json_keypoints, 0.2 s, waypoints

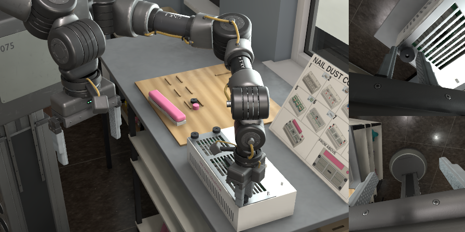R 518 -99 434, 0 0 -100, 0 -100 0, 110. L 598 285 113, 0 0 -100, -16 99 0, 34. Base. Camera 1195 -492 988, -62 56 -54, 68 74 -1
{"right": {"points": [518.4, -99.1, 554.3, 518.4, -34.2, 434.3, 518.4, -164.2, 434.3]}, "left": {"points": [598.6, 285.2, 233.0, 594.2, 311.8, 112.9, 602.8, 258.2, 113.0]}, "base": [0.0, 0.0, 0.000]}

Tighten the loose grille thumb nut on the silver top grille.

{"right": {"points": [518.3, -100.1, 554.3, 518.2, -35.2, 434.3, 518.2, -165.2, 434.3]}, "left": {"points": [598.3, 285.2, 233.2, 598.8, 301.7, 113.1, 597.4, 268.4, 113.2]}}
